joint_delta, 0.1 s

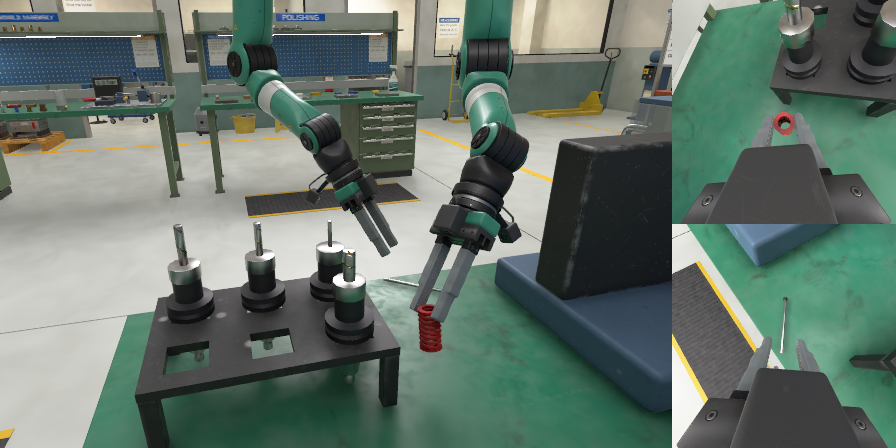R joints -55 -18 86 19 -36 -33, 116 46 80, 15 54 -83, 97 -26 0, 36. L joints 1 -3 75 33 -42 -72, 366 119 108, 55 -35 -76, -72 -66 -21, 30. Torso joints 525. Base. Camera 867 91 426, -91 -17 -37, -18 98 -2

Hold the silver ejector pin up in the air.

R497510472505518495500 L491524491456430480470 B500500500
